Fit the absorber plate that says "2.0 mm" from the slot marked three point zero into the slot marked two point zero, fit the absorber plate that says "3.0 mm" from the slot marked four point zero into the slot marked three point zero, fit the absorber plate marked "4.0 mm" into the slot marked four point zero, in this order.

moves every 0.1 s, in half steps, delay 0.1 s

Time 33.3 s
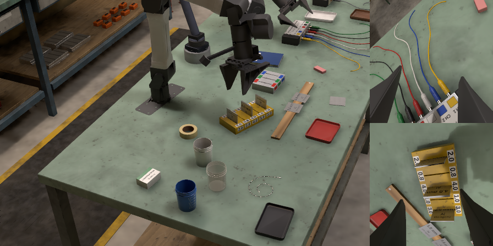C535 R528722611508598484439517577072 L602723739563554444424559471075

done
